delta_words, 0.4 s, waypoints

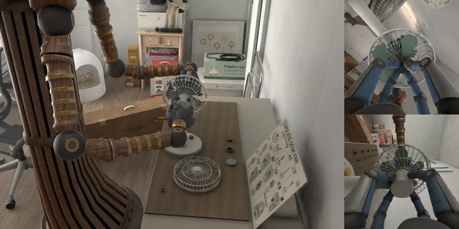R 48 828 1463, 11 2 99, 72 -69 -7, 50, tips 0 -34 178, 35 0 178, 0 36 177, -35 0 178. L 64 828 1586, -13 0 -99, 99 12 -13, 23, tips 0 22 178, 21 0 178, 0 -20 178, -21 0 178. Base. Camera 1886, 0 52 86, 100 0 0

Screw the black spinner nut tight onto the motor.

R near 1 tipaway 0 close 15t502534479i453497469m503459474r538493478 L away 1 tipleft 5 open 2t500502500i502500500m500498500r498500500 B500500500
